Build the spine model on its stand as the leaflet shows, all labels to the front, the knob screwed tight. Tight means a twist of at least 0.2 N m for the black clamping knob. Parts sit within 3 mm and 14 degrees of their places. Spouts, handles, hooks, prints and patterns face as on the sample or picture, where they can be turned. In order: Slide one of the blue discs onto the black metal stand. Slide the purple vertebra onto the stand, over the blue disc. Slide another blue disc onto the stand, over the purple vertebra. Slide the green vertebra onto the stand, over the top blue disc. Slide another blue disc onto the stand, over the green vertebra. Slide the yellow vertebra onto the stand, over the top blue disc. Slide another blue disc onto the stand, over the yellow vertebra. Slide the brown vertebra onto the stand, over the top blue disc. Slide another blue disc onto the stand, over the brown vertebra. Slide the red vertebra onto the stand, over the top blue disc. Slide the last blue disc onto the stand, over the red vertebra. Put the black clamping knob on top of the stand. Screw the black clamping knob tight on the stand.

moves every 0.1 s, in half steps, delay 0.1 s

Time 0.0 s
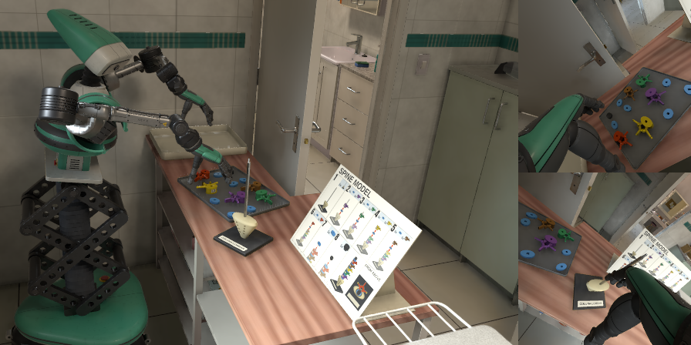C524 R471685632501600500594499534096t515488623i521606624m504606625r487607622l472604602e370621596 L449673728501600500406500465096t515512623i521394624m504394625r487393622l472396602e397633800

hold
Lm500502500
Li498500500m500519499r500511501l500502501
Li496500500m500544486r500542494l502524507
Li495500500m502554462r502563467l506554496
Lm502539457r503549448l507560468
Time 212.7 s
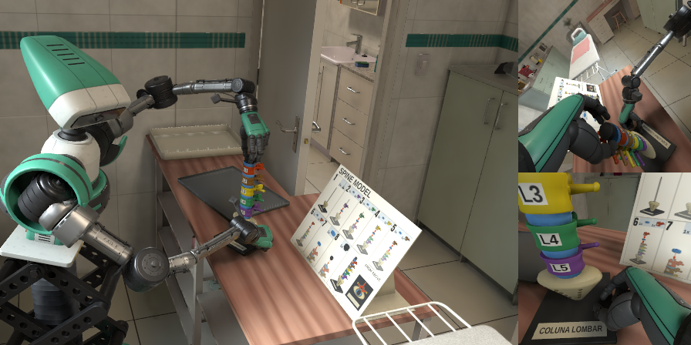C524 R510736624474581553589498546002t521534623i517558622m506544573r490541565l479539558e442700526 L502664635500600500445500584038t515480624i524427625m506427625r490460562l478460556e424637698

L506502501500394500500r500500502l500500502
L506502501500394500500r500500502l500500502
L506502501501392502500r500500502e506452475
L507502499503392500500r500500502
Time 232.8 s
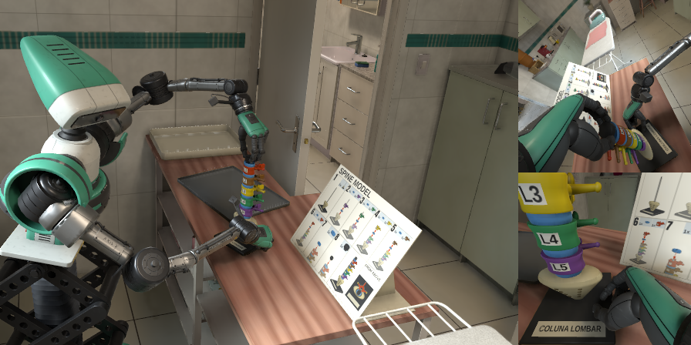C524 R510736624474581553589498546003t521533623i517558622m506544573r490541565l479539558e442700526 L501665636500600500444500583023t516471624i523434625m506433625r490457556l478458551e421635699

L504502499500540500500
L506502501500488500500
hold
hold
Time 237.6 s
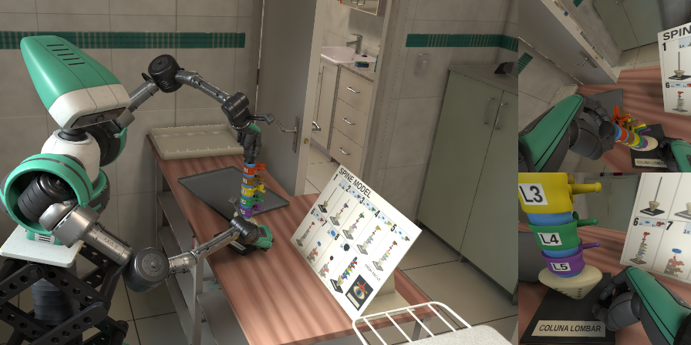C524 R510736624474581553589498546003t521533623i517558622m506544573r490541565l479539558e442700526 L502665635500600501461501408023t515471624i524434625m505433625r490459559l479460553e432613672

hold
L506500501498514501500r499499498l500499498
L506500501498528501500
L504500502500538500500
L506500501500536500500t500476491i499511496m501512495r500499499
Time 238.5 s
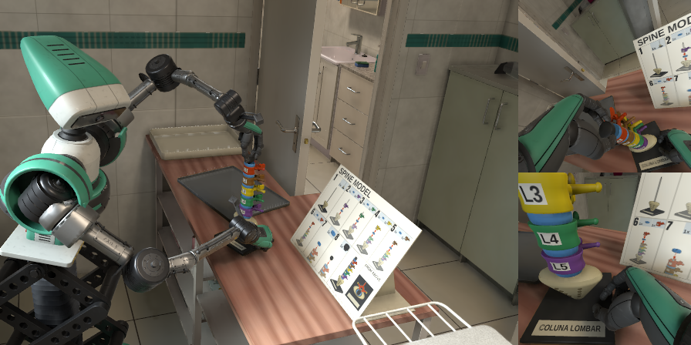C524 R510736624474581553589498546003t522533623i517558622m506544573r490541565l479539558e442700526 L502665636500600501438501421022t518471624i523434625m506434625r490457556l478459551e429615678

L506500501498514501500t497471488
L504500502498524501500e488502517
L504500502500520500500
L504500502500508500500
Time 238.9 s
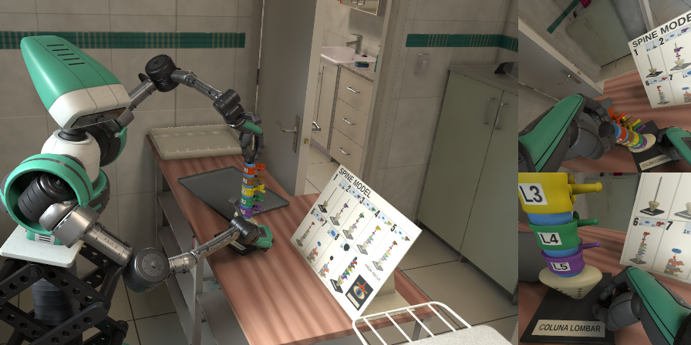C524 R510736624474581553589498546003t522533623i517558622m506544573r490541565l479539558e442700526 L502665635500600500432500426022t518470624i524434625m505434625r490457556l478459551e428615680

Lt495471488m501514494
hold
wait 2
Lt494471488
L504498502
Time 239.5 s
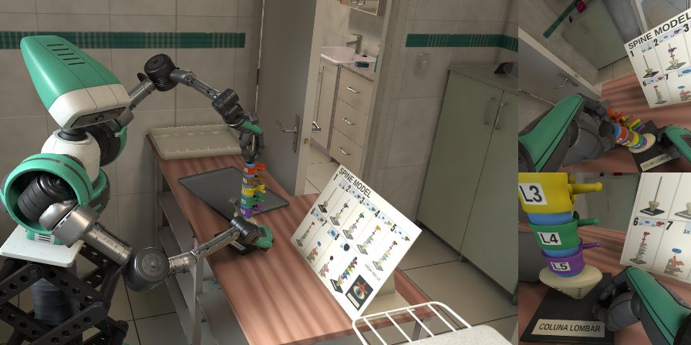C524 R510736624474581553589498546003t522533623i517558622m506544573r490541565l479539558e442700526 L502665636500600500430500428022t518470624i524434625m505434625r490457556l478459551e427615681

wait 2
L504500502498542501500t493471488i498514496
L502500503498578501500e463526560
L501500504500576500500
L502500503500552500500
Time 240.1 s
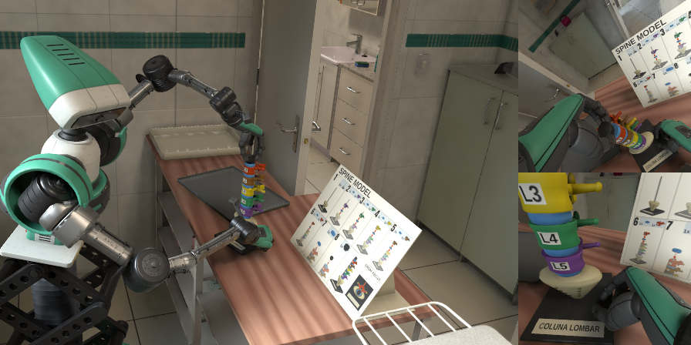C524 R509736624474581553589498546003t522533623i517557622m506544573r490541565l479539558e442700526 L502665635500600500414500448022t517470624i523435625m505433625r490457556l478459551e424618687

L504500502498538501500
L505500503498536501500
L505500503500536500500t492472488i499512496
L505500503500536500500
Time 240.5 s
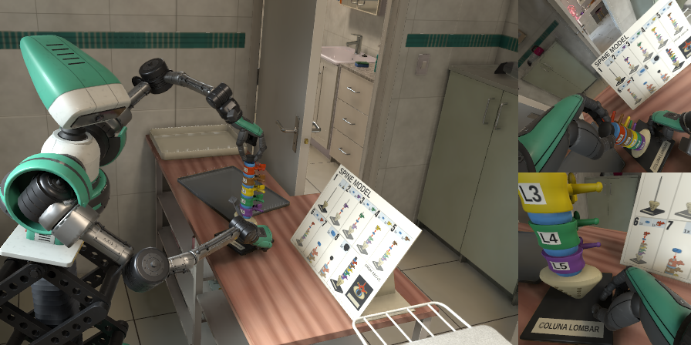C524 R509736624474581553589498546003t522533623i517557622m506544573r490541565l479539558e442700526 L502665635500600500403500477022t517471624i523435625m505433625r490457556l478459551e420622693

L505500503498536501500
L505500503498534501500
L505500503498526501500
L507500502500518500500e492502506
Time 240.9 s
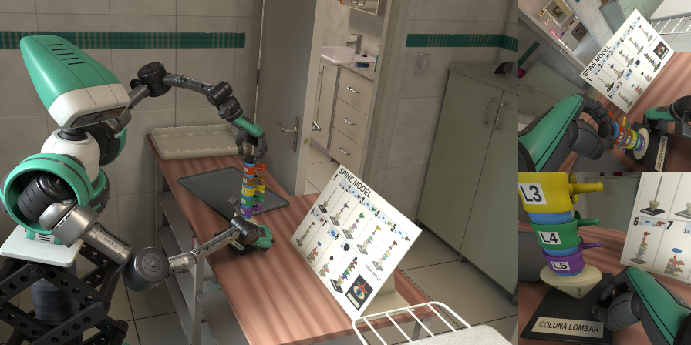C524 R509736624474581553589498546003t522532623i517557622m506544573r490541565l479539558e442700526 L502665636500600500400500500022t516471624i524436625m505433625r490457556l478459551e418626697

L507500502500514500500
L506502501500496500500
L504502502498492501500
hold
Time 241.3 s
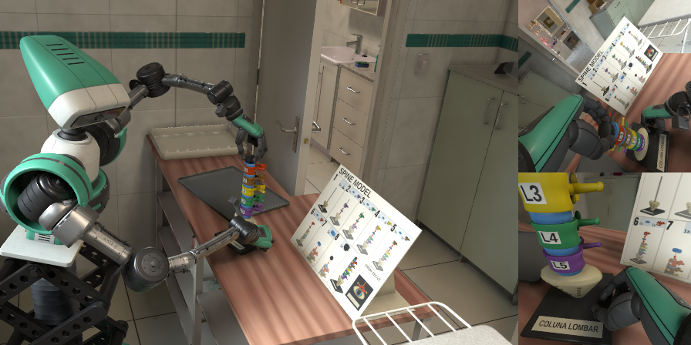C524 R509736624474581553589498546003t523532623i517557622m506544573r490541565l479539558e442700526 L502665636501600500400501507021t516471624i524436625m505433625r490457556l478459551e417626697

hold
hold
L504502502501498502500t495483494i499507498m501510496
L505500503500494503500t499497500i500501500m500502500
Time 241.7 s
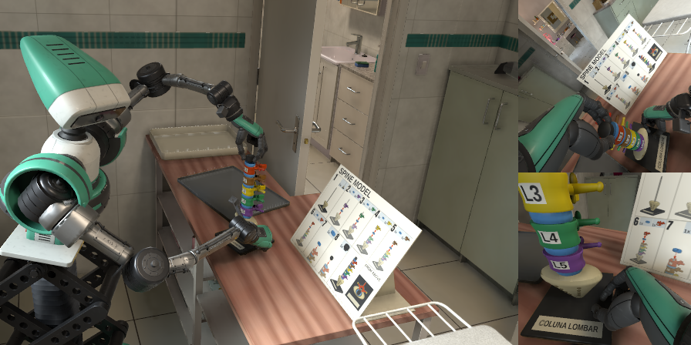C524 R509736624474581553589498546003t523532623i517557622m506544573r490541565l479539558e442700526 L502665636500600500400500504021t515470624i524436625m505432625r490457556l478459551e417626697

L505500503498488501500t500501500i500499500m500499500
L504500502500486500500t500501500i500499500
L504502502500490500500t499501500i500498500m500498500
L506502501t499502500i500498500m500498500
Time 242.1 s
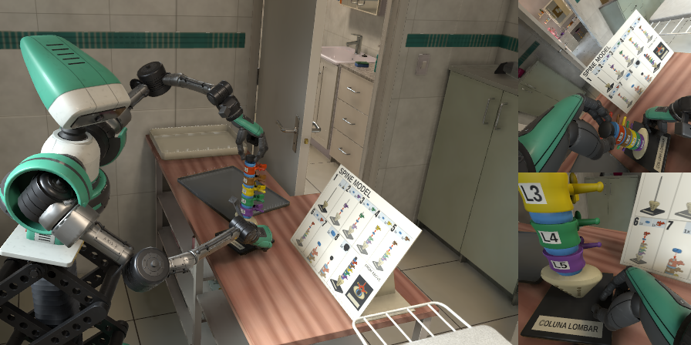C524 R509736624474581553589498546003t523532623i517557622m506544573r490541565l479539558e442700526 L502665636500600500400500497026t516473624i525434625m505430625r490457556l478459551e418625696

Lt499509500i499492500m500493500r500501502l500501501
Lt500510500i499491500r500501503l500501503
Lt500507500i499494500m501497500r500502507l501503504
Lr500501506l501501505
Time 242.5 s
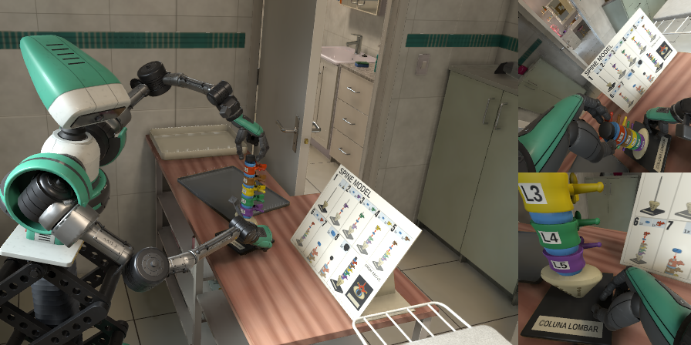C524 R509736624474581553589498546003t523532623i517557622m506544573r490541565l479539558e442700526 L502665636500600500400500495040t515480624i524426625m505424626r490458557l478459552e418625696

L506504501
L506506501r500500503l500500502
Ll500500502
Lr500500502
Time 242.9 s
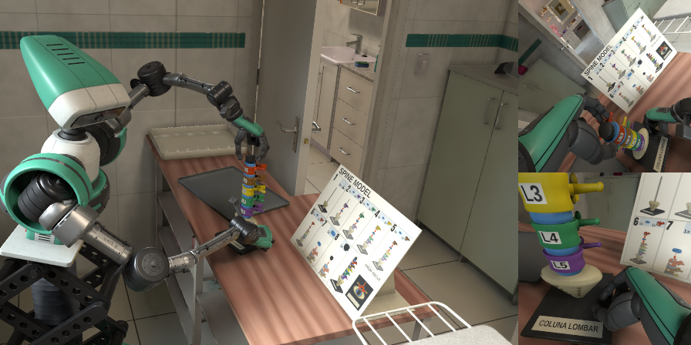C524 R509736624474581553589498546003t522532623i517557622m506544573r490541565l479539558e442700526 L502665636500600500400500495044t515483624i524424625m506424626r490460564l479461557e418625696

Ll501500502
Lr500500501
Lt500494500i500505500m500506500l500500501
L505502503501502502500t500489500i500511500m500512500
Lt500488500i500511500m500512500
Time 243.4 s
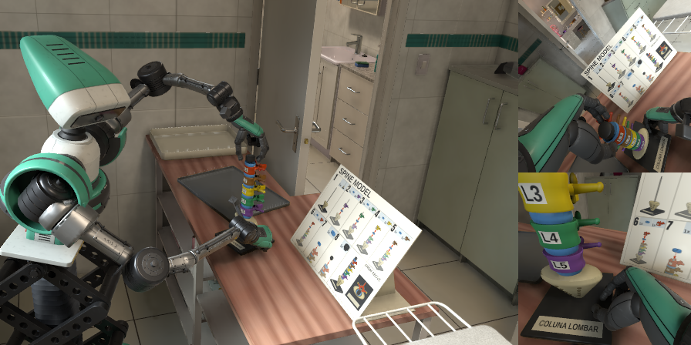C524 R509736624474581553589498546003t522532623i517557622m506544573r490541565l479539558e442700526 L502665636500600500400500495038t515480624i524427625m506428626r490460566l479461560e418625696

L505502503500502500500t500497499i500501500m500502499
L504504502500502500500t501489497i499503499m499505497r500500498l501500498
Lt502477492i498509497m499511495r500500497
Lt503471488i498514495m499515493r500500497l501500497
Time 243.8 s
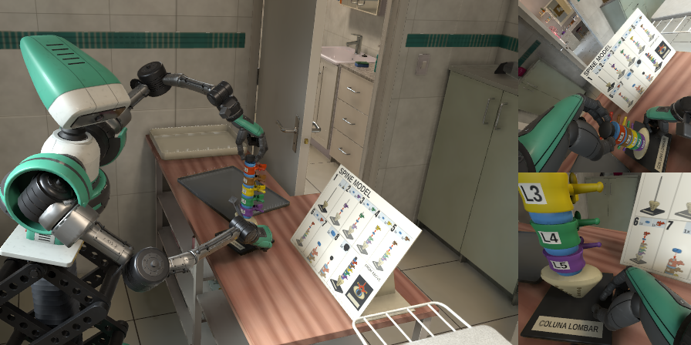C524 R509736624474581553589498546003t522532623i517557622m506544573r490541565l479539558e442700526 L502665636500600500400500497025t515472624i524433625m506432625r490460565l479461559e418625696

Lt502473489r500500497
Lt502471489i498515496m500517494r500500497l501500497
L505500503498508501500m500517494r500500497
L505500503498522501500r500500497l500500498
L505502503498532501500r500499497l500500498
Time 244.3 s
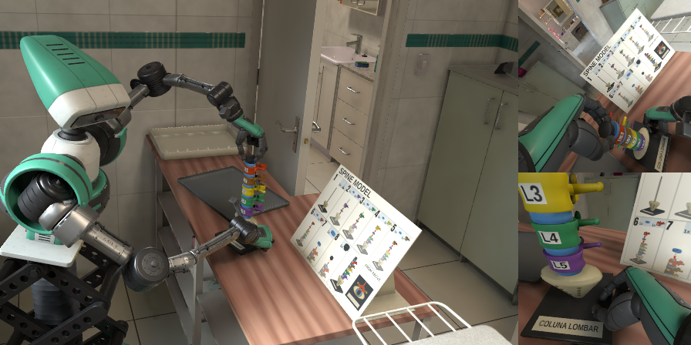C524 R509736624474581553589498546003t522532623i517557622m506544573r490541565l479539558e442700526 L502665636500600500400500501022t516471624i524435625m506433625r490460560l479461555e418626697

L505502503500538500500t500474490i498512496m500514494l500499498
L504502502500532500500t498472489i498513495m500515494r500499498
Lt497470488i498515495l500499499
Lt497471488r499499498l500499499
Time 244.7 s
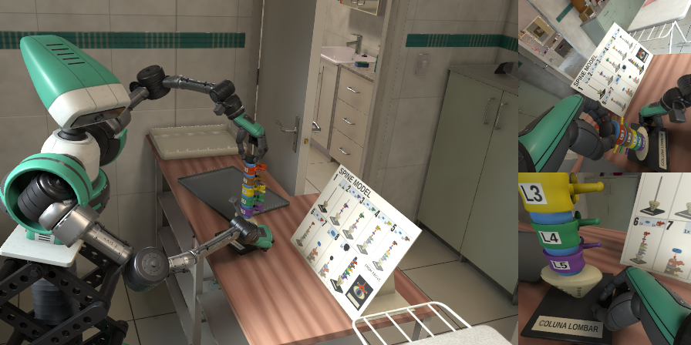C524 R509736624474581553589498546003t522532623i517557622m506544573r490541565l479539558e442700526 L502665637500600500402500522022t519471624i524434625m505435625r490459558l479460552e417629699

Lt496471488
hold
L504502499500508500500r500499499l500499499
L506502501498520501500
L506502501498522501500
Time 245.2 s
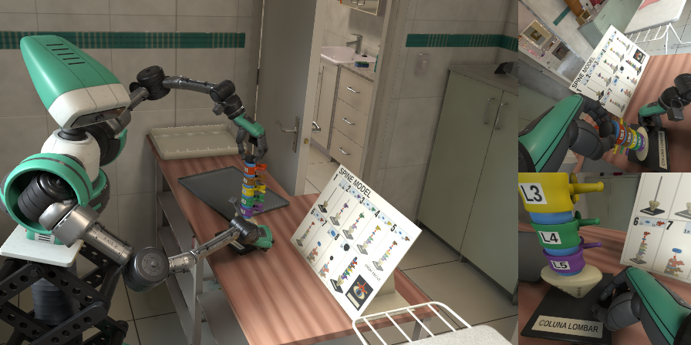C524 R509736624474581553589498546003t523532623i517557622m506544573r490541565l479539558e442700526 L502665636500600500403500525022t519471624i524434625m505435625r490458556l478459551e417630700

Lt494471488r500499500
hold
L504500499501502502500
hold
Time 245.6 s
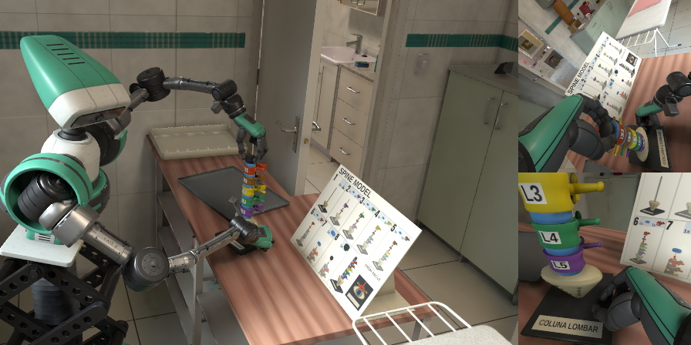C524 R509736624474581553589498546003t523532623i517557622m506544573r490541565l479539558e442700526 L502665637500600500406500533021t519471624i524434625m505435625r490457556l478458551e417631700

Lt492471488m501514494
Lt495485495i499508498m501507497
L503502500498498501500t501500500i500500501m500501500
L503502500498492501500t500501500i500499500m500499500
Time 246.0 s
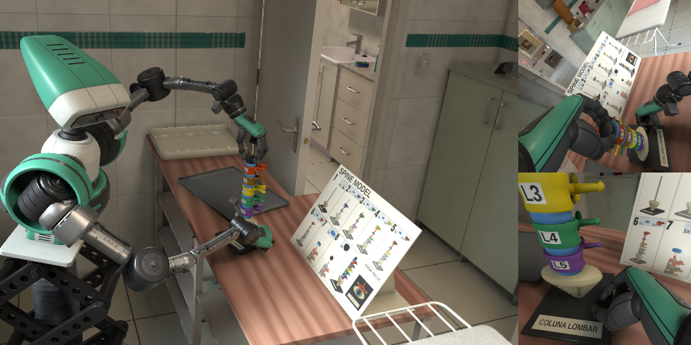C524 R509736624474581553589498546003t523532623i517556622m506544573r490541565l479539558e442700526 L502665637500600500406500533022t519471624i524434625m505435625r490457556l478458551e417631700

L504502499500486500500t500501500i500499500m500499500
L504502499500486500500t499502499i500498499m500498499
Lt499502500i500498500m500498500
Lt498509500i500492500m501492500r500502504l500501503
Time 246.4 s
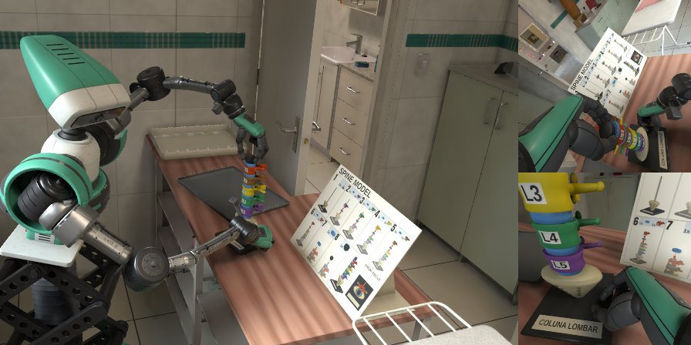C524 R509736624474581553589498546003t523532623i517556622m506544573r490541565l479539558e442700526 L502665636500600500403500526027t520474624i524432625m504432625r490457556l478458551e417630700

Lt497509501m501491500
Lt497506501m501494500r500502507l501502506
Ll500500503
Lt498493500i500506500m501507500r500501506l501501505
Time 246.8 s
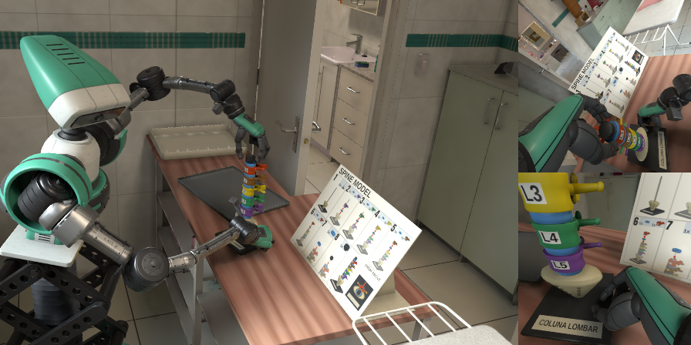C524 R509736624474581553589498546003t523532623i517556622m506544573r490541565l479539558e442700526 L502665636500600500403500525044t517482624i524424625m505423625r490459561l478460554e417630700

L507504502501502502500t499487500i500512500m501512500
Lt499488500i500512500m501512500r500500502
L504502502501502502500t500495499i499502500m500502499
L504502502t501485495i499504498m499505497r500499498l500500499
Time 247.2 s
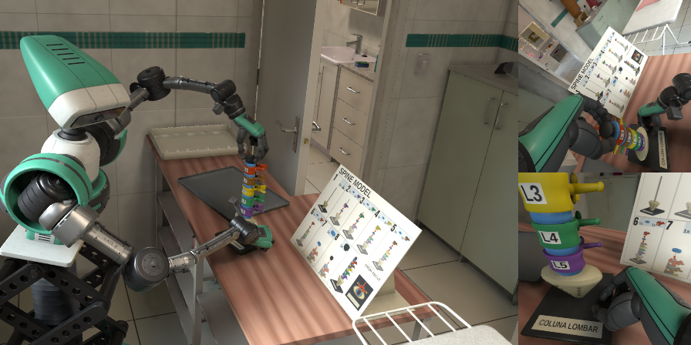C524 R509736624474581553589498546003t523532623i517556622m506544573r490541565l479539558e442700526 L502665636500600500403500526026t515473625i524433626m507432626r490460566l479461559e417630699

L504504502498502501500t503473489i498511496m499512494r500500497l500500497
Lt504467486i498516495m499516493r500500497
Lt503469487i498516495r500500497l501499497
Lt503468486i498517494m500517493r500500497
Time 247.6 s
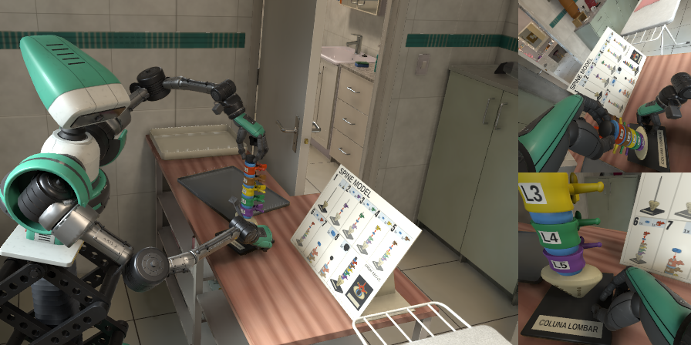C524 R509736624474581553589498546003t523532623i517557622m506544573r490541565l479539558e442700526 L502665637500600500404500527023t516470624i524433625m506433624r490460564l479461557e417630700

L506500501500508500500r500500497l501499498
L506500501500522500500m500516494r500500497l500500498
L506500501500534500500l500500498
L506500501498540501500r500499497l500500498e500506503
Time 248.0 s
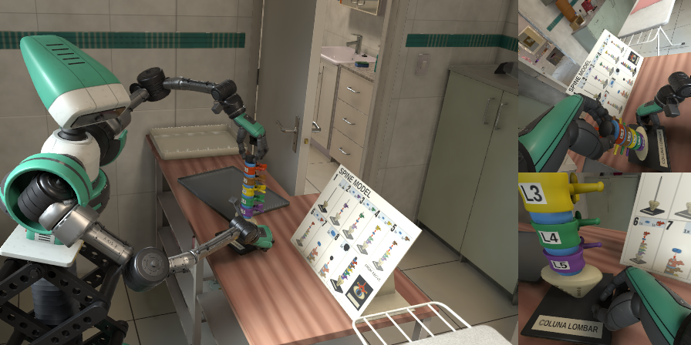C524 R510736624474581553589498546003t523532623i517557622m506544573r490541565l479539558e442700526 L502665637500600500406500533022t517470624i524434625m506434624r490460560l479460554e417631700

L504500499498540501500
L503500498500540500500t497468486l500499498
L503502498500532500500i497518494r499499499
hold
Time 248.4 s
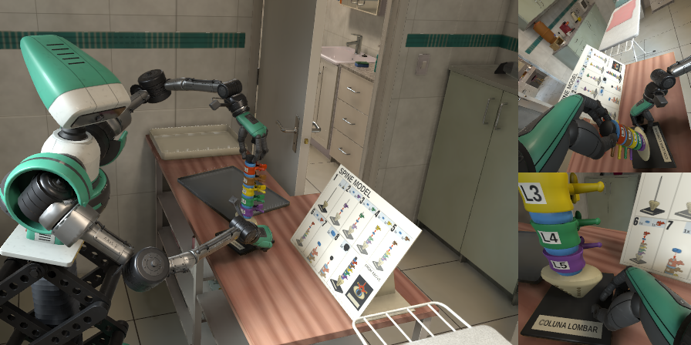C524 R510736624474581553589498546003t523532623i517556622m506544573r490541565l479539558e442699526 L502665637500600500418500557021t521470624i524433625m505435624r490459557l479459552e417633700

L504500502t494468486i498516495r500499499l500499500
hold
hold
Lt493468486i497515495r499499499
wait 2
L505498503t492468486
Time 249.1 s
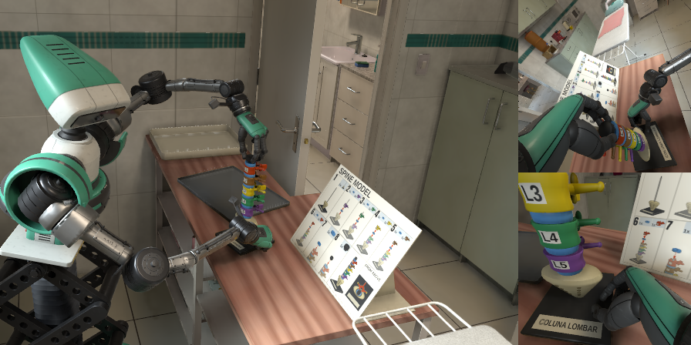C524 R510736624474581553589498546003t523532623i517556622m506544573r490541565l479539558e442700526 L502665636500600500422500562021t520470624i524435624m505434625r489457556l478458551e418634700

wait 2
L505500503500512500500
L505500503500520500500t491469486m501516493
L504498502498516501500
hold
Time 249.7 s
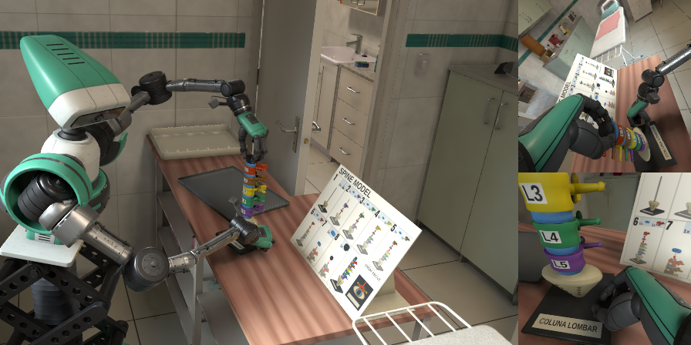C524 R510736624474581553589498546003t523532623i517557622m506544573r490541565l479539558e442700526 L502665637500600500426500567021t519470624i523435625m505433625r489457556l478458551e418634700

hold
L504500502501512502500
L504500502501522502500t490469486
L504500502500518500500
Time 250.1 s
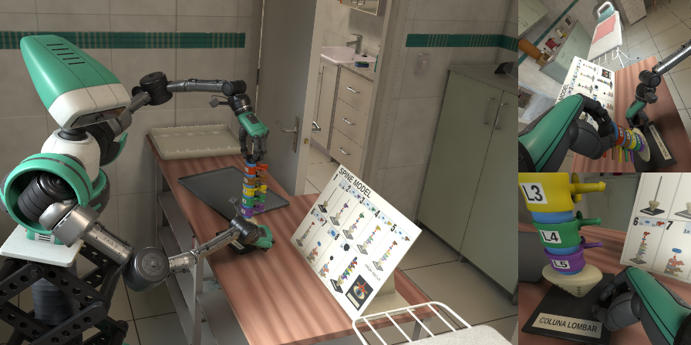C524 R510736624474581553589498546003t523532623i517557622m506544573r490541565l479539558e442700526 L502665637500600500429500570021t518470624i523435625m505433625r489457556l478458551e419635700

hold
hold
L504500502500500503500t496477491i499510497m500513495
L504500502501496502500t497492498i500504499m500505499
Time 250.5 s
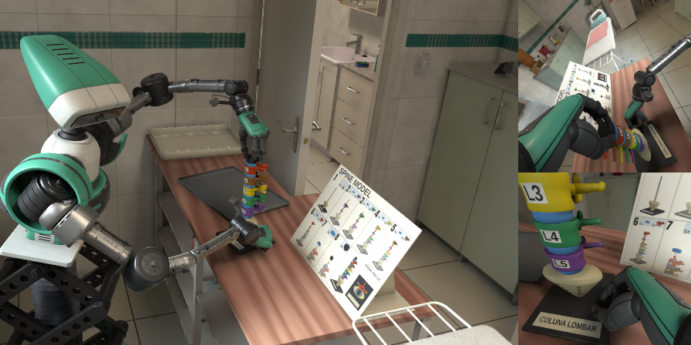C524 R510736624474581553589498546003t523532623i517557622m506544573r490541565l479539558e442700526 L502665637500600500434500575021t518470624i523435624m505433625r489457556l478458551e420635700

L504500502501490502500t500501500i500499500m501500500
L504500502500486500500t500501500i500499500m500499500
L504500502498490501500t500501500i499498500m500499500
Lt500502500i499498500m500498500
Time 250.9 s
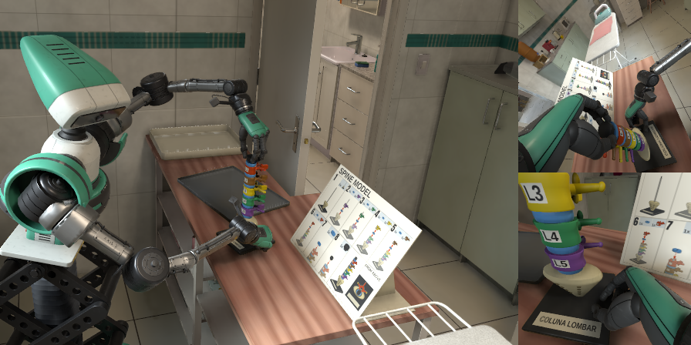C524 R510736624474581553589498546003t523532623i517557622m506544573r490541565l479539558e442700526 L502665637500600500429500570025t519472624i524433625m505431626r489457556l478458551e419635700

Lt499507500i500494500m500495499r500501501l500501501
L504502502500500500500t498510500i500489500m501491499r500501502l500500503
Lt497508500i500492500m501494500r500502506l500501504
Li500497500m501499500r500501504l501502506
